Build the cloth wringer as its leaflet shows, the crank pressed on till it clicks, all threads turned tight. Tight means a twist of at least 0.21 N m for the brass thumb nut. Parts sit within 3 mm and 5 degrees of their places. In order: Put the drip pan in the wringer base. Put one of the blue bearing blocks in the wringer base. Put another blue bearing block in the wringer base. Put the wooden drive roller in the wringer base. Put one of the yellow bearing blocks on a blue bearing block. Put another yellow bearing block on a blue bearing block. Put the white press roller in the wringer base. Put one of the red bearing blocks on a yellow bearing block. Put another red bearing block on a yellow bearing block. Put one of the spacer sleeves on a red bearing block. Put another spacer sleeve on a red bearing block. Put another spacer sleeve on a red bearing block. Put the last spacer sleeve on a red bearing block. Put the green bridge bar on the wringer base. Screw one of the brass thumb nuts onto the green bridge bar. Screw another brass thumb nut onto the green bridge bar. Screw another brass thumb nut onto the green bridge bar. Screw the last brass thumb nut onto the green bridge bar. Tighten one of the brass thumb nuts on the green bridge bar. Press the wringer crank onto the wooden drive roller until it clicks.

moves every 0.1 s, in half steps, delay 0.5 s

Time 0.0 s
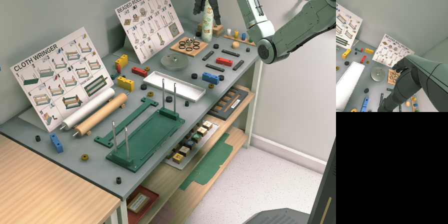C538 R542696667500600500438500578115t519487648i527625649m505626650r484626645e598692588

hold
B500500503
B500500509
B500500519
B500500528
R496500498 B500500536
B500500544
B500500551
R499500498 B500500555
B500500559
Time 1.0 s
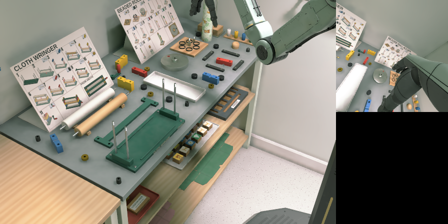C538 R537696663500600500435500576115t519487648i527625649m505626650r484626645e596692587

B500500562
B500500564
B500500564
B500500562
B500500559
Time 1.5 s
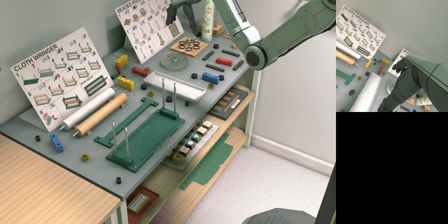C538 R511696641500600500422500562115t519487648i527625649m505626650r484626645e585692578

B500500555
B500500551
B500500545
B500500537
B500500528
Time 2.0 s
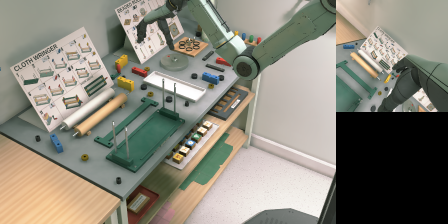C538 R485696606500600500409500541115t519487648i527625649m505626650r484626645e572692562

R502500502 B500500520
B500500511
R502498504 B503500503
B512500500
B525500499
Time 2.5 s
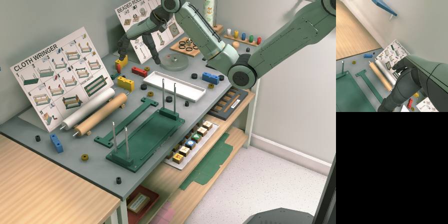C538 R472696577500600501403500525115t519487648i527625649m505626650r484626645e565692548

B537500499
B546500499
B550500499
R498502500 B548500499
B542500499
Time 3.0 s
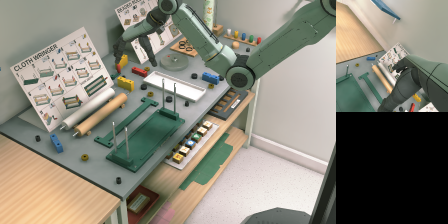C538 R468695573499600500402499522115t519487648i527625649m505626650r484626645e562692546

B533500499
B522500499
hold
hold
hold
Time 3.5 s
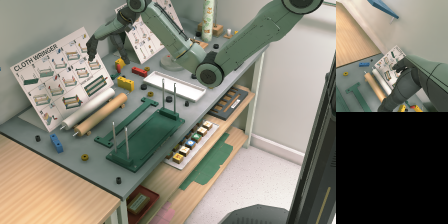C538 R442697580500600500402500522115t519487648i527625649m505626650r484626645e538692552

hold
hold
hold
hold
hold
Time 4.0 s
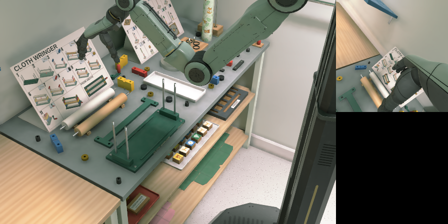C538 R435696582500600500403500522115t519487648i527625649m505626650r484626645e528692554

hold
hold
E497500
E480498
E450496
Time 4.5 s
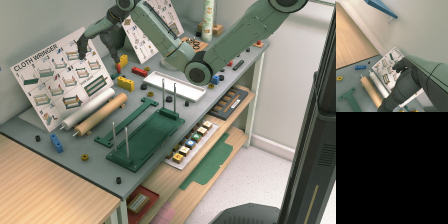C538 R435696582500600500403500522115t519487648i527625649m505626650r484626645e528692554

E417493
E392491
E383490
E391491
E417493
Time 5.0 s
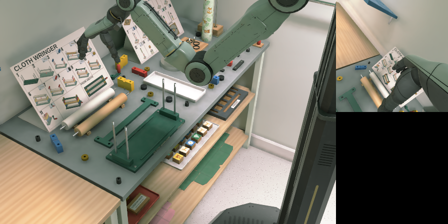C538 R435696582500600500403500522115t519487648i527625649m505626650r484626645e528692554

E451496
hold
hold
hold
hold
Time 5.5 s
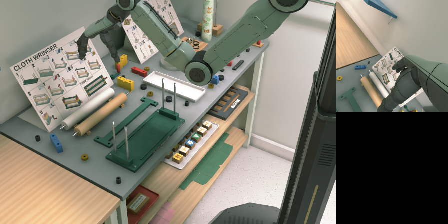C538 R435696582500600500403500522115t519487648i527625649m505626650r484626645e528692554

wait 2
R501496502500508500500
R503494503500518500500
R509496508500526500500
R517500517500532500500
R523506525500534500500
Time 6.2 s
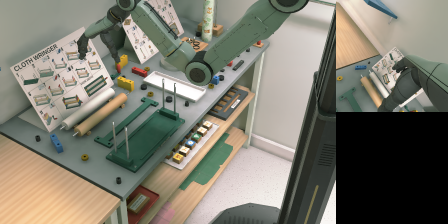C538 R435696582500600500403500522115t519487648i527625649m505626650r484626645e528692554

R531512531500536500500
R539522537502536499500
R543528542502534499500
R548536548500534500500
R552540553500536500500
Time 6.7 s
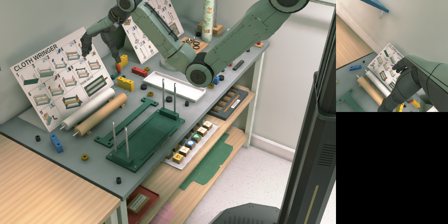C538 R437696584500600500409500540115t519487648i527625649m505626650r484626645e529693552

R556546557502536499500
R560548562502534499500
R563550562502534499500
R563552562502536499500
R560552562500536500500
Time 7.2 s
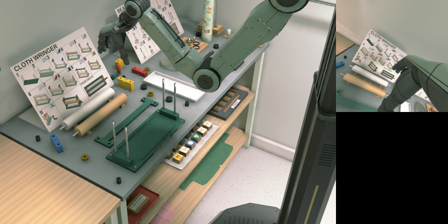C538 R448702595499600500427500569115t519487648i527625649m505626650r484626645e536698551

R560550562500536500500
R563550562502534499500
R561550561502534499500
R561552561502536499500
R560550562502536499500
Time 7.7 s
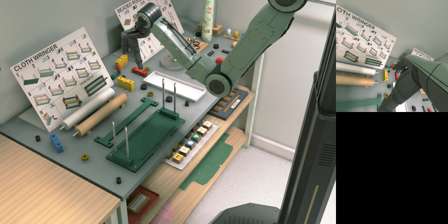C538 R465716612500600500455500589115t519487648i527625649m505626650r484626645e547704552

R557550559502534499500
R554552554500534500500
R550552550500536500500
R545550544502536499500
R539550537502536499500
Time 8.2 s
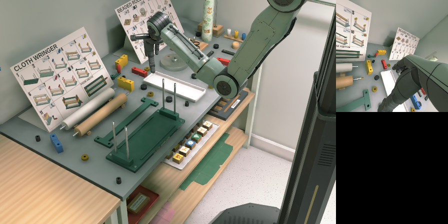C538 R483730629500600500488500599115t519487648i527625649m505626650r484626645e555706553

R533552533502536499500
R525552526502534499500
R518550519502532499500
R509542511503528500500
R504530505500520500500
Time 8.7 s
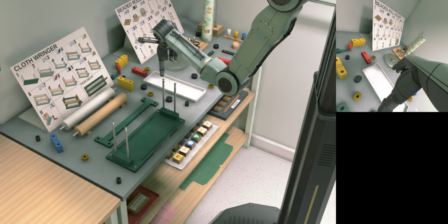C538 R497745644500600499523501597115t519487648i527625649m505626650r484626645e557706557

R501514502500510500500
hold
hold
R499500498
R499504498
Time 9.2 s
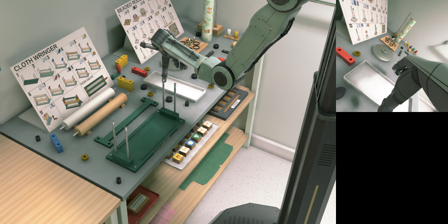C538 R504759651500600500552500585115t519487648i527625649m505626650r484626645e553703562

R500518497
R502536496
R503546497
R502544499
R500536500
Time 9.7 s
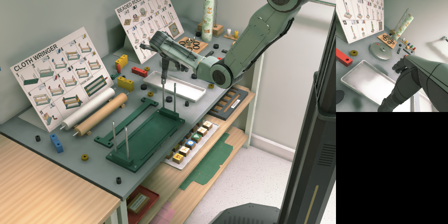C538 R504761651500600500556500583115t519487648i527625649m505626650r484626645e552702563

R500526500
R500512500
hold
hold
Rt500502501i500498501m500498500r500498500
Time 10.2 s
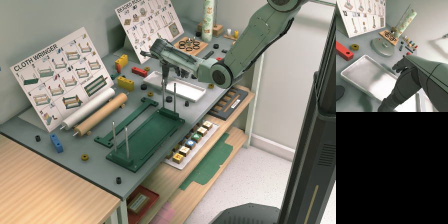C538 R504770650500600500556500583115t519487648i527625649m505626650r484626645e552702563

Rt500505501i500495501m500495500r500495500
Rt500504501m500495500r500495500
Rt500505500i500495500m500495500r500495500
Rt500506500i500496500m500495500r500495500
Ri500496500m500495500r500495500
Rt500505500i500496500m500495500r500495500
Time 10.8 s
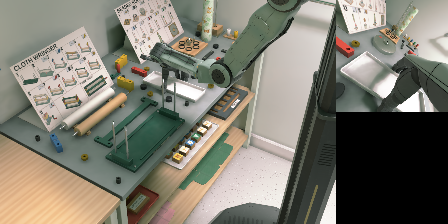C538 R504773650500600500556500583115t519489648i527624650m505625650r484625645e552702563

Rt500506500i500496500m500495500r500495500
Rt500501500i500501500m500495500r500495500
Rt500504501i500499500m500499500r500499500
Rt499509501i500497500r500499500
Rt499514501i500494501m500499500r500499500
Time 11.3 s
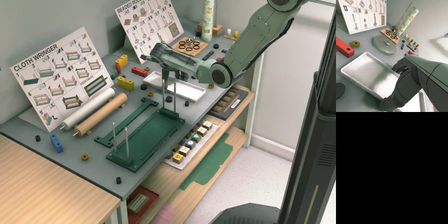C538 R504773650500600500556500583100t520497649i527615650m505616650r484616645e552702563

Rm500497500
Ri500494501m500496500
hold
hold
R500474500
R500446500
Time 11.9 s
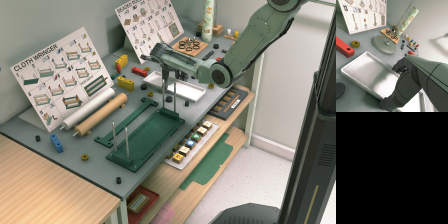C538 R504773650500600500556500583096t520500649i527614650m505615650r484614645e552702563

R499420496
R498402488500496500500
R493396480500490500500
R490398469499484498500
R488404455499478498500
R484414443499474498500
R479426431499468498500
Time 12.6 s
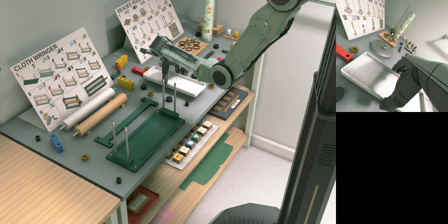C538 R504763650500600500556500583096t520500649i527614650m505614650r484614645e553703562

R478440424499464498500
R477454423497462500500
R477464423497462500500
R477468423499462498500
R477470423499462498500
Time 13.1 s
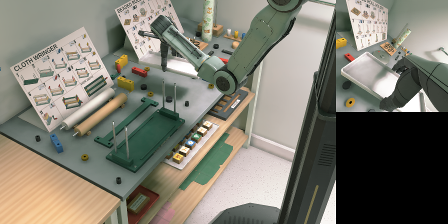C538 R501736640500600501541499591096t520500649i527614650m505614650r484614645e555705557

R477470420497462500500
R476470421498462501500
R477470423498462501500
R477468423497462500500
R478470421499462498500
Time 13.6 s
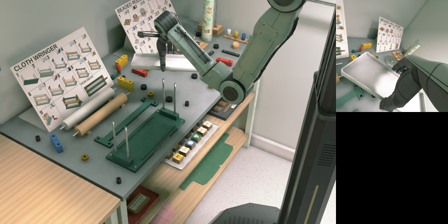C538 R495723619500600501507499600096t520500649i527614650m505614650r484614645e560709547

R477470423499462498500
R477468423497462500500
R476470421498462501500
R477476423498462501500
R477484423497462500500
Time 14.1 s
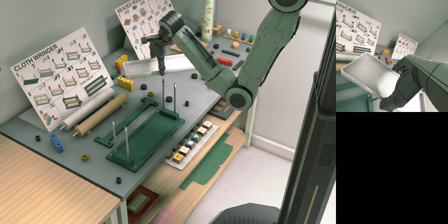C538 R489714597500600501471499596096t520500649i527614650m505614650r484614645e563710541

R476502421497462500500
R475526424497464500500
R481558437497470500500
R487586453500478500500
R492602472498486501500
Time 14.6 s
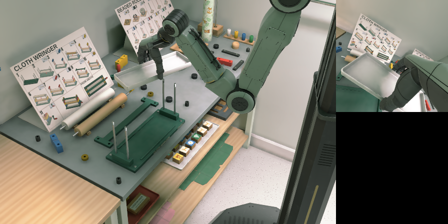C538 R483706576500600501439499579096t520500649i527614650m505614650r484614645e563710537

R496608485498492501500
R499610496
R499610498
R500610500
R503606500
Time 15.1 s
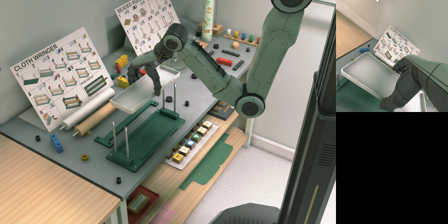C538 R477717558501600501419500558096t520500649i527614650m505614650r484614645e571712533

R503588500
R500566500
R500536500
hold
hold
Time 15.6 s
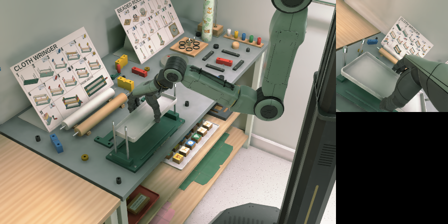C538 R477747556501600500416501555096t520500649i527614650m505614650r484614645e586713531

hold
R501500502
R501502504498500501500
R500506506
R500508503
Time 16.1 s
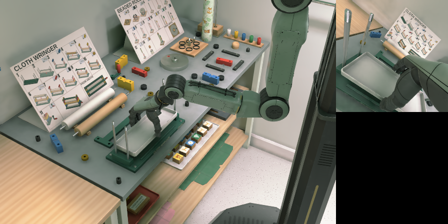C538 R477761556500600500417500555096t520500649i527614650m505614650r484614645e589713530

R500508500
R500510500
R500510500
R500510500
R500510500
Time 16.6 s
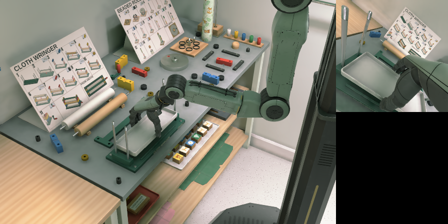C538 R477762557500600500417500555096t520500649i527614650m505614650r484614645e590713530

R500508500
R500508500
R502510499
R500510500
R500510500
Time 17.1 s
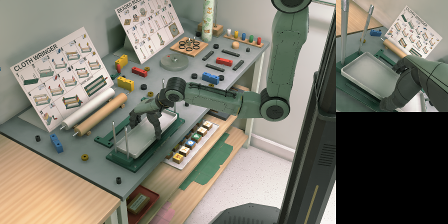C538 R477765557500600500417500555096t520500649i527614650m505614650r484614645e590713530

R500508500
R500510500
R500508500
hold
hold
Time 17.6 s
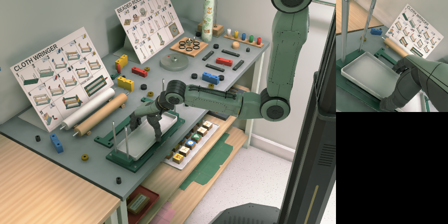C538 R477768556500600500417500555096t520500649i527614650m505614650r484614645e590713530

Rt500506500i500497500m500498500r500498500
R500498500t500499500i500499500m500499500r500499500
R500496500i500501500m500501500r500501500
R500494500
R500486500t500500501i500502500m500502500r500502500
R500476500t500499500m500502500r500502500
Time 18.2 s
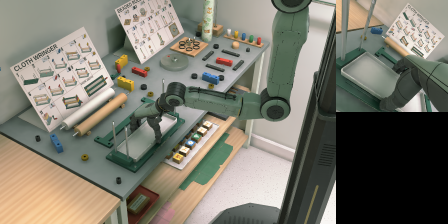C538 R477770556500600500417500555096t520499648i527614650m505614650r484614645e590713530

R500470500t500495500i500505500m500505500r500506500
R500468500t500492499i500507500m500508500r500508500
R500482500t500491499i500506500m500508500r500508500
R500494500i500504499r500505500
hold
hold
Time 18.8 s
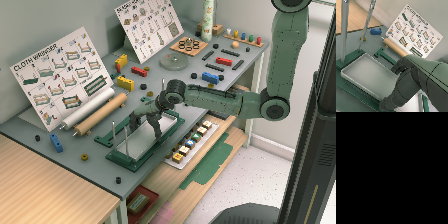C538 R477767556500600500417500555100t519497649i527616650m505616650r484616645e590713530

hold
Ri499503499m500492500r500499501
Ri496503499m500462493r500478500
Ri494502499m502436468r501440484
Ri494500499m503442447r503428448
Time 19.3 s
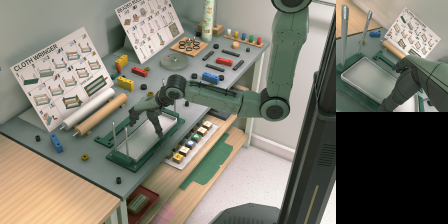C538 R477762556500600500417500555115t519487647i527623650m505626650r484626645e590713530

Rm505470456r502453439
Rm502492474r502484460
Rm500499490r501498487
Rm500499495r501500493
hold
hold
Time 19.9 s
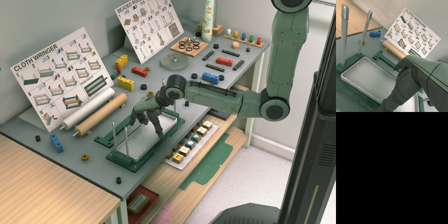C538 R477762556500600500417500555087t519487647i521624649m506561617r484563625e590713530

hold
hold
hold
hold
hold
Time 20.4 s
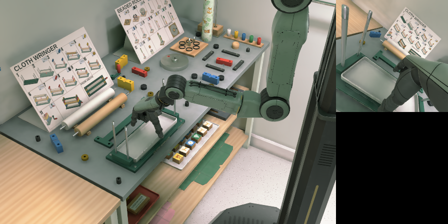C538 R477762556500600500417500555080t519487647i520620650m508552590r487548580e590713530

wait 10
R500476500498500501500t500505502i500501500
R500448500t500509501i500498500
R501424502497500503500i500497500
R504406505494500502500t500503500i500496500
R510400515494500502500i500496500
R516404526493500504500
R526412541493500504500
R538424554493500504500t500500499
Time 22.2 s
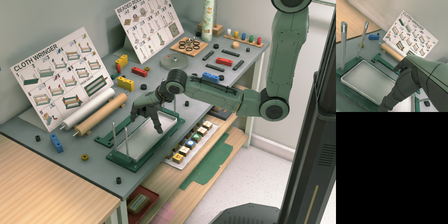C538 R477755556499600499417500555074t519492648i520618650m508552590r487548580e589713530

R545446566491500505500t500502499
R550466575491500505500t500501500
R552482577493500504500t500505501i500495500m500500498r500500499
R552494577494500502500t500503500i499500500m500500499r499500500
R552504577494502502500t500504500i500498500
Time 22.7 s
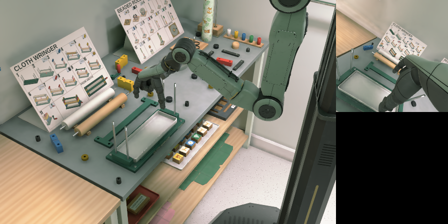C538 R482729563494600493417499555069t520495649i520613650m508552590r487548580e585713531

R553508576494502502500t500500499i500503500m500500501r500500501
R556508579495500504500
R557508583495500504500
R558510584493502504500
R559510586493502504500
